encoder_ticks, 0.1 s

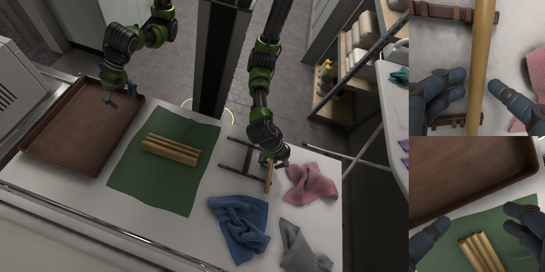R joints -3 -2 124 -15 -84 -160, 481 -227 999, 0 0 -100, -94 35 0, 60, tips 0 -39 145, 12 38 147, -12 38 147. L joints 11 3 95 -51 -86 -102, 475 411 879, 0 21 -98, 0 98 21, 24, tips 0 21 145, 12 -20 147, -12 -20 146. Torso joints 709. Base. Camera 864 177 1628, -48 -8 -87, -32 94 9
2012,2023,3459,1880,1087,224,60,0,-39,145,12,38,147,-12,38,147,2168,2078,3124,1467,1071,887,24,0,21,145,12,-20,147,-12,-20,146,709,0,0,2048

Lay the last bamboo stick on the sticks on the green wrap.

2012,2023,3459,1880,1087,224,60,0,-39,145,12,38,146,-12,38,146,2168,2078,3124,1467,1071,887,17,0,17,145,12,-15,147,-12,-16,146,709,0,0,2048
